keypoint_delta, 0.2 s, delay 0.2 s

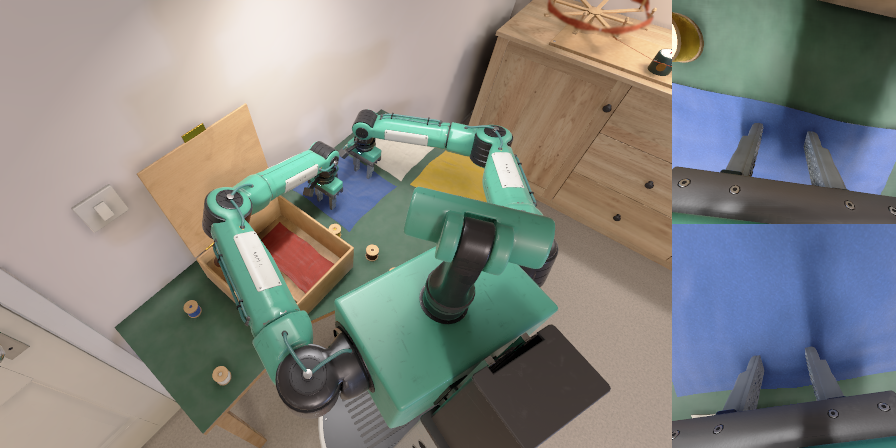R 76 1005 934, 0 100 0, -76 0 65, 45. L -52 1003 798, 0 100 0, -76 0 65, 45. Base. Camera 1019, -2 82 58, 100 2 0

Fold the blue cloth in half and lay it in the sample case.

R499505501505500496498500501 L500503500 B500500500
